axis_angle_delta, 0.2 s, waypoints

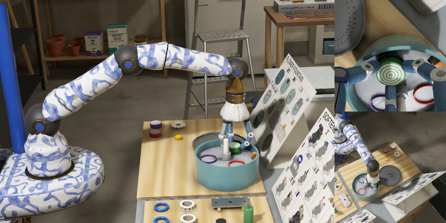R 658 -32 99, -3 1 -100, 12 -99 -2, 39, tips 0 -26 147, 24 14 146, -24 14 147. Base. Camera 375 -1635 879, 4 93 -38, 100 -7 -5

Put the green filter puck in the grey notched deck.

position: 0.0 0.0 -0.4; rotation: -0.25 -0.96 0.15 0.1; gripper: 2.3; thumb: 0.0 0.9 -0.3; index: -0.9 -0.5 -0.4; middle: 1.2 -0.8 -0.5
